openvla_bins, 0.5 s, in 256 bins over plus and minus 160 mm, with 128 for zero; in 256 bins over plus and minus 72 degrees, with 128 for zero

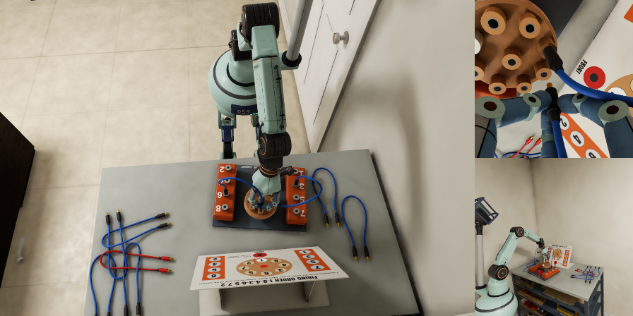R 80 151 1125, -10 75 65, 0 66 -75, 7, tips 0 -12 144, 7 8 144, -12 2 144. Base. Camera 1213, 0 -49 -87

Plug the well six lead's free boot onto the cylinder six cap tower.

127 134 139 130 127 128 70 128 127 130 130 129 134 127 129 132 128 128 128
